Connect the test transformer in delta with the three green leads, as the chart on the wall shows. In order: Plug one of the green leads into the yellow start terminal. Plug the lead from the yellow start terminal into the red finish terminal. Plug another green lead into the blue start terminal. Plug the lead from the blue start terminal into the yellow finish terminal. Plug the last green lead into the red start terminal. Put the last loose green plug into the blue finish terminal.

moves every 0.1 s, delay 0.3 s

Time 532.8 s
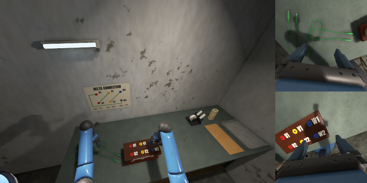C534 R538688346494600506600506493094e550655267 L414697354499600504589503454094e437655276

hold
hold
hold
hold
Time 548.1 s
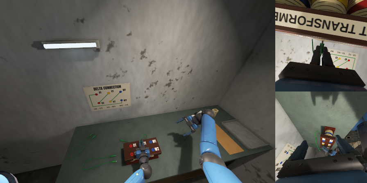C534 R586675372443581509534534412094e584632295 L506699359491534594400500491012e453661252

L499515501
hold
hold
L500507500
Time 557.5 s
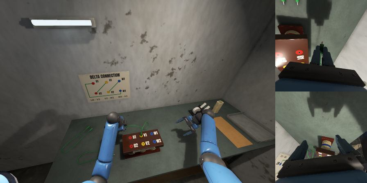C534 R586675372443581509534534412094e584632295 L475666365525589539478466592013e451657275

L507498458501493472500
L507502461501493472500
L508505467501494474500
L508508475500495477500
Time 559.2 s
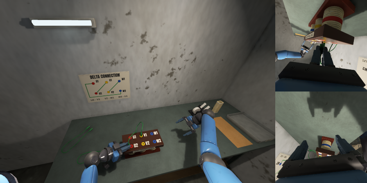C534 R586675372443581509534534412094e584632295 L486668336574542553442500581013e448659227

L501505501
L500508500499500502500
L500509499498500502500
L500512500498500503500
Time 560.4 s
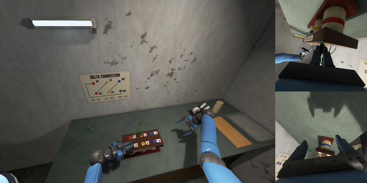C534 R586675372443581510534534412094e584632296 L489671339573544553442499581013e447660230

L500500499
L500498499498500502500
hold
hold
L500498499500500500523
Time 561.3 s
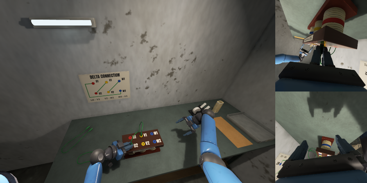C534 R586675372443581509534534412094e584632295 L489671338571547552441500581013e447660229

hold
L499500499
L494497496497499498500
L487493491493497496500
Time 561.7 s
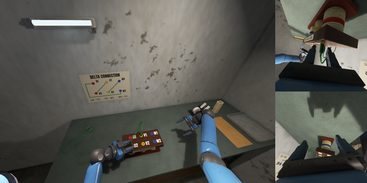C534 R586675372443581509534534412094e584632295 L489671338571547552441500581036e447660230

L478488486484492493500
L471485483475487489500
L470488487470484486500
L472494493468483486500
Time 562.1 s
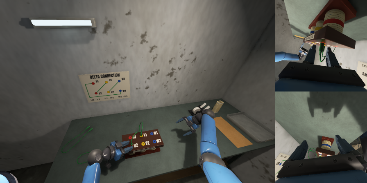C534 R586675372443581509534534412094e584632295 L483668334571549550437514576036e449659228

L475499499468482487500
L477503502468482487500
L479507505468481488500
L480509508468480489500
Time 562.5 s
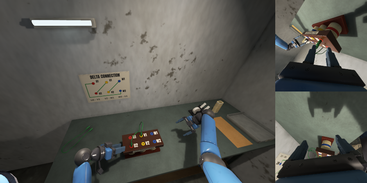C534 R586675372443581509534534412094e584632295 L471664331570557543429557541036e451660234

L481511510468479489500
L481513511468479490500
L482515512469478491500
L483516513469477492500
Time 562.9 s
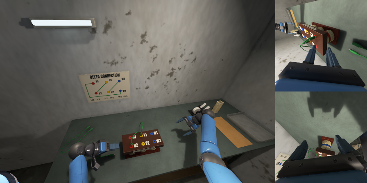C534 R586675372443581509534534412094e584632295 L462668334569563535437577487036e448661244

L483518513469477493500
L484520514470477494500
L485522514470476494500
L487523514470475495500
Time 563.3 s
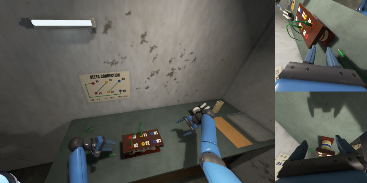C534 R586675372443581509534534412094e584632295 L455675339568568527457567439036e444661254

L488525513471476496500
L489526511474477497500
L492525507479481498500
L495521504484486499500
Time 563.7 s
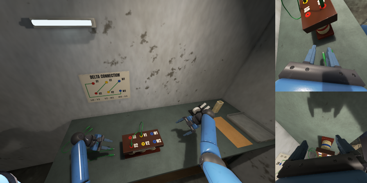C534 R586675372443581509534534412094e584632295 L448685345565573519491532406036e440659263

L498514502490491500500
L500507500496496500500
L500502500499499500500
hold
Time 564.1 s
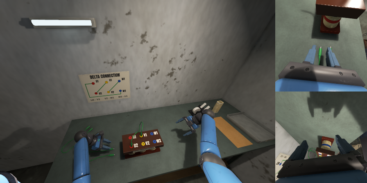C534 R586675372443581509534534412094e584632295 L445695348564576513517502401036e438658267

L500500500
hold
hold
L500504500
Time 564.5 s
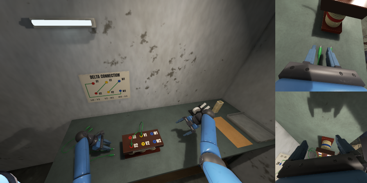C534 R586675372443581509534534412094e584632295 L445696348563576512519500402036e438658267

L499509500500501501500
L499515499500502501500
L500518500500502501500
L500518500
L500516500500500500490
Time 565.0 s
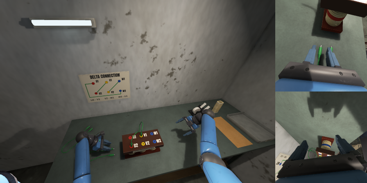C534 R586675372443581509534534412094e584632295 L445700348563577511517500402036e438658267

L499511499500500500500
L499506499
L500502500
hold
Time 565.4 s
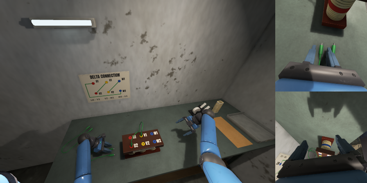C534 R586675372443581509534534412094e584632295 L445707348563577510516500401035e438658268

L500501500500500500474
hold
hold
hold
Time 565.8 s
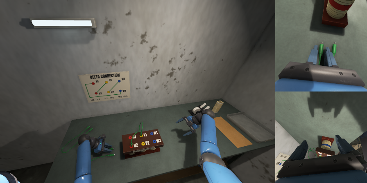C534 R586675372443581509534534412094e584632295 L445708348563577510516500401020e438658268

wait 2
L501494503502501502500
L502484506505502504500
L507469512509504506500
L513457520512507509500
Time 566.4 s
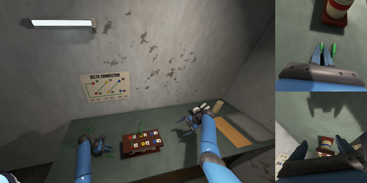C534 R586675372443581509534534412094e584632295 L445707348563577510516500401012e438658268

L518451524514509511500
L522451525515509511500
L525453524514509511500
L528453522514509511500
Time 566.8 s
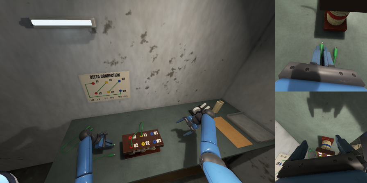C534 R586675372443581509534534412094e584632295 L449692355554582518507517402012e440658270

L531454519514509512500
L534455517513510513500
L536456514513510514500
L538458511513510515500
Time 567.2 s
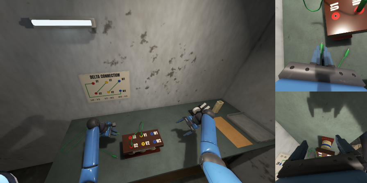C534 R586675372443581509534534412094e584632295 L461671365543586530488538408012e444656277

L542461507513511516500
L544464504513512517500
L547469499513512518500
L549475495513512519500
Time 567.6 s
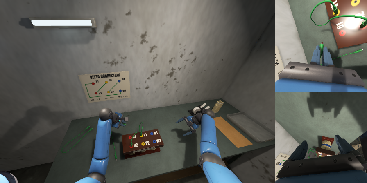C534 R586675372443581509534534412094e584632295 L480650371526586543461550423012e454652286

L550484490512512521500
L550493486511512522500
L548505482510512523500
L544517479509512523500
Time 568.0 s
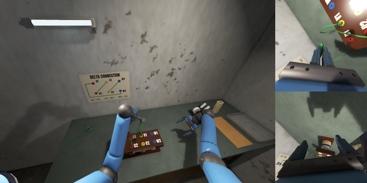C534 R586675372443581509534534412094e584632295 L499640370512583555437549440012e469648287

L537529478508510522500
L530537479507509521500
L522541483505508519500
L515540488504506516500
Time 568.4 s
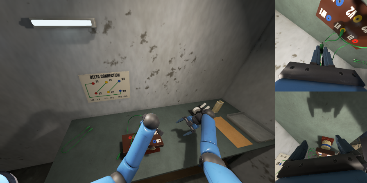C534 R585675372443581509534534412094e584632295 L521646360493574567412526461012e479650277

L508533494503505512500
L503525498502504508500
L500515501501502505500
L499506502
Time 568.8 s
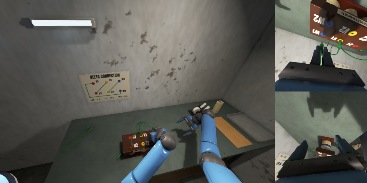C534 R585675372443581509534534412094e584632295 L529662355482567572404506471012e478653269

hold
L500500500
hold
hold
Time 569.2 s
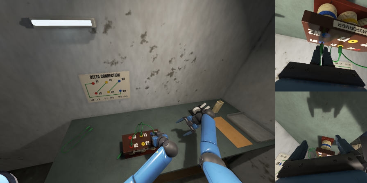C534 R586675372443581509534534412094e584632295 L529667355480564574404501474012e478653268

L500499500500500501500
L499500501
L498501505
L497502510
L497502512
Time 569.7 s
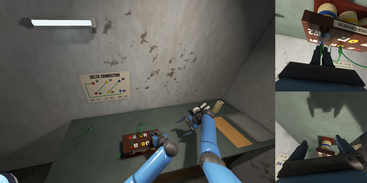C534 R586675372443581509534534412094e584632295 L529667356480564574404500474012e478653268

L496501511
L497501507
L499503503
L500505501499500500500
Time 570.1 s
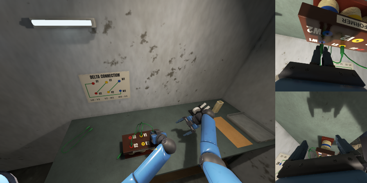C534 R586675372443581509534534412094e584632295 L527668360480564574404500474012e478652270

L500507501
L500509500498500500500
L499511500
L499513500
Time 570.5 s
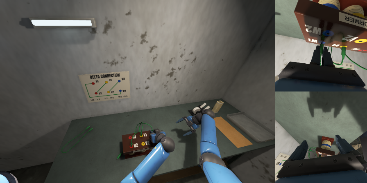C534 R586675372443581509534534412094e584632295 L527670362480565573404500473012e478652271

L499512500498500500500
L499511500497500500500
hold
R500501502
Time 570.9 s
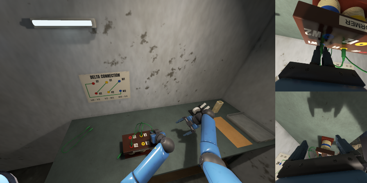C534 R586674372443581510534534412094e584632296 L527672362480564574404500473012e478652272

hold
L499510500
L499506500
L500502500
L500499499
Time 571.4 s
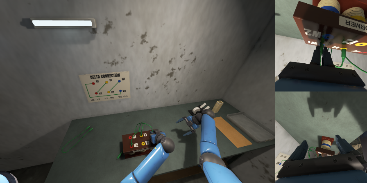C534 R586674372443581510534534412094e584632296 L527672362480565574404500473012e478652272

L500498499
L500497499
hold
hold
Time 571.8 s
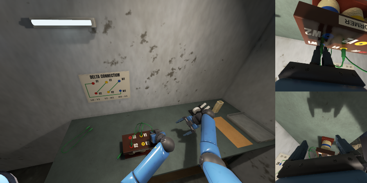C534 R585675372443581509534534412094e584632294 L527671361480567572404499473012e478652271

L500499499500500500500
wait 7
L500499500500500500524
hold
hold
hold
hold
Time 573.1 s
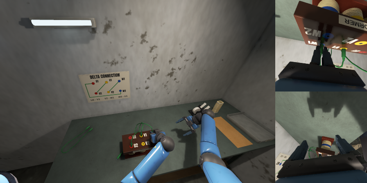C534 R585675372443581509534534412094e584632295 L527671361480567571404499473012e478652271

hold
hold
L501496495
L502489490499501500500
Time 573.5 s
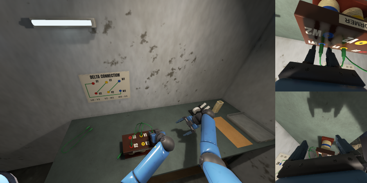C534 R585675372443581509534534412094e584632295 L527671362480567571404499473036e478652271

L503475483498503501500
L502459475497506502500
L493451475497508502500
L480450481498509502500
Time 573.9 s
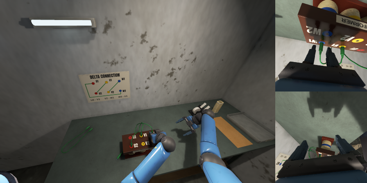C534 R585675372443581509534534412094e584632295 L528665357481568571403498476036e479652270

L465456489498509503500
L453465496497509503500
L446476501497510502500
L442486504497510502511
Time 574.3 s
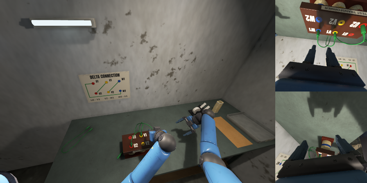C534 R585675372443581509534534412094e584632295 L520645349488570570401494489036e477653270

L440496506496509503500
L440504506494509504522
L442513505493509504500
L444521504492508503532
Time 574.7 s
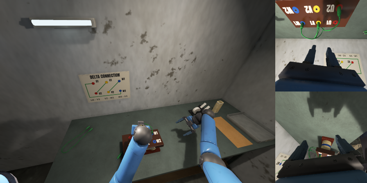C534 R585675372443581509534534412094e584632295 L495638350497574568401491505036e466656270

L447529502490509504500
L451535500488509504514
L458542496486509504500
L464549493485510505510
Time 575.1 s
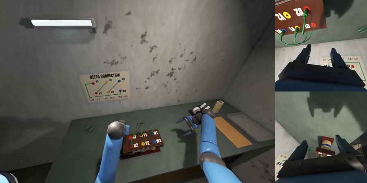C534 R585675372443581509534534412094e584632295 L468649352502583556404487523075e453659267

L472553490484510505500
L480557486482510504500
L490556484482510503500
L498554483483510503500
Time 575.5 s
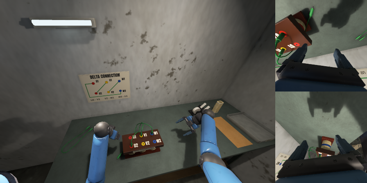C534 R585675372443581509534534412094e584632295 L453671348504594533409489541090e448660263

L503546485487508502500
L506534489491505501500
L506521493494503501500
L504511497497502501500
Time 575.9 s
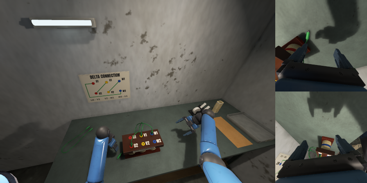C534 R585675372443581509534534412094e584632295 L452694342504599510416498554090e447660260

L501504500499501500500
hold
L500499500
hold
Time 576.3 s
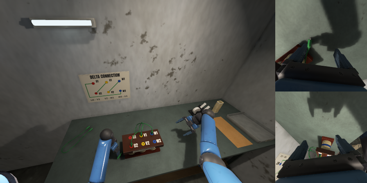C534 R585675372443581509534534412094e584632295 L454698340503600506417499556090e448660260

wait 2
L504503501501501499500
L508507501502502499500
L510513501502503499500
L510517502501503498500
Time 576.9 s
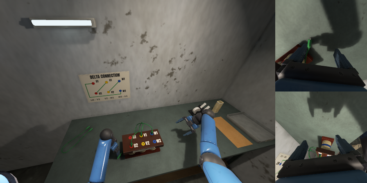C534 R585675372443581509534534412094e584632295 L454699341504600506418500557090e448660260

L507519501501502499500
L503518500501501500500
L500512500
L500506500
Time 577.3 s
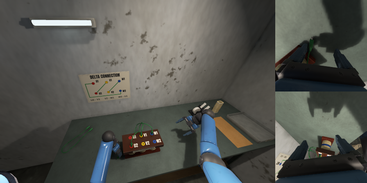C534 R585675372443581509534534412094e584632295 L458705342506599508420500560090e448661258

L500502500
hold
L500500500500500500460
L500500500500500500460
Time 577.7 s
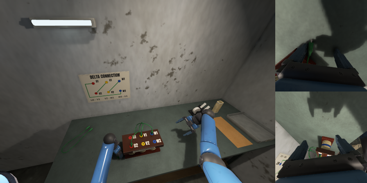C534 R585675372443581509534534412094e584632295 L458709341506599509420500560090e448661257

L500500500500500500460
hold
L499500500500500500460
L499500500500500500460
L500500500500500500460
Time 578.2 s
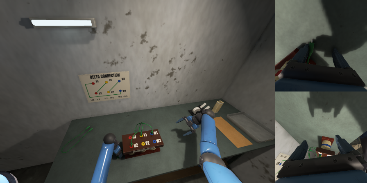C534 R585675372443581509534534412094e584632295 L459710341506599508420500560063e448661258

L500500500500500500460
L500500500500500500460
L500500500500500500473
hold
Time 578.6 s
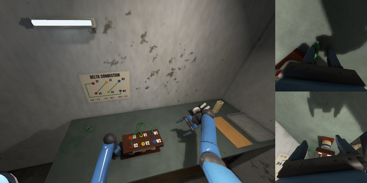C534 R585675372443581509534534412094e584632295 L458710341506599508420500560027e448661258

hold
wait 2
L498496506502500499500
L496492516504499498500
L494485532507499496500
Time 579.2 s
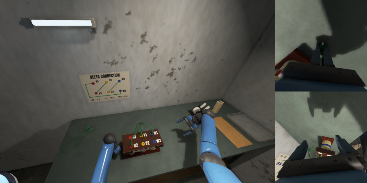C534 R585675372443581509534534412094e584632295 L458710341506599508420500560013e448661258

L493478545510498494500
L495470551513498492500
L500465549514498491500
L507459543515497491500
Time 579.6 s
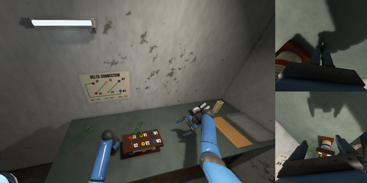C534 R585675372443581509534534412094e584632295 L456703355512598518419499559013e447659265

L514453535516496491500
L522449525516496492500
L528448514516496492500
L533450503516495493500
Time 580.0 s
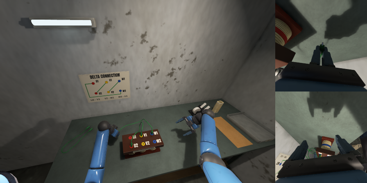C534 R585675372443581509534534412094e584632295 L460682375524587543416497554013e446657274

L536453493516495493500
L537457485516495493500
L538461478515495494500
L538466472515494494500
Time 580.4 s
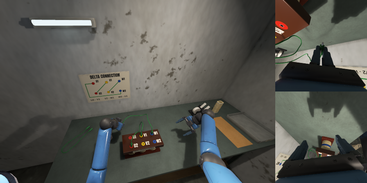C534 R585675372443581509534534412094e584632295 L473663376529573562412494547013e449658270

L538472467515494494500
L536480463516495494500
L534487461516495494500
L530496461516495494500
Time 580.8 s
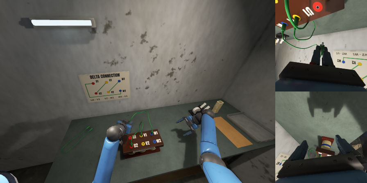C534 R585675372443581509534534412094e584632295 L490648365528554579407493537013e450661256

L526505462516495494500
L520514468514496494500
L514520474513497494500
L508525480512498494500
